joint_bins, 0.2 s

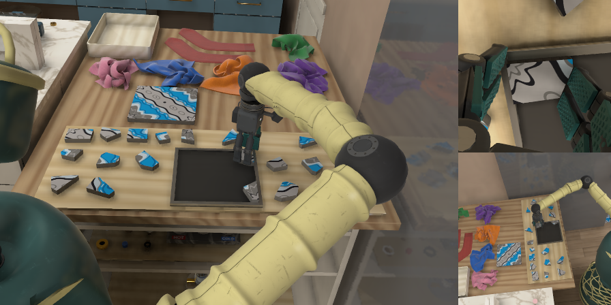R joints 115 17 69 87 115 78 -47, 779 68 861, 0 1 -100, -94 -34 0, 66. Torso joints 421. Base. Camera -63 -492 1615, 64 47 -60, 63 -77 6

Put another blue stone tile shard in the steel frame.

128 128 128 128 128 128 128 173 128 128 128 128
